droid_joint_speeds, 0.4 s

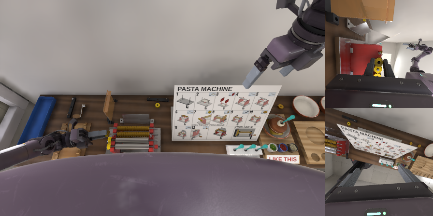R joints 156 58 -137 126 -83 32 126, 377 -277 437, 0 0 -100, 34 -94 0, 110. L joints 12 61 -70 69 -3 79 115, 326 252 106, 17 -98 0, -1 0 100, 24. Torso joints 927. Base. Head 0 63. Camera 117 1 767, 45 0 -89, 0 -100 0

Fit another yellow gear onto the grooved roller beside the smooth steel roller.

[0.00, 0.00, 0.00, 0.00, 0.00, 0.00, 0.00, 0.00, -0.03, 0.02, 0.02, 0.04, 0.00, -0.02, -0.01, 1.00, 0.000, 0.000, 0.000, 0.000, 0.00, 0.00]
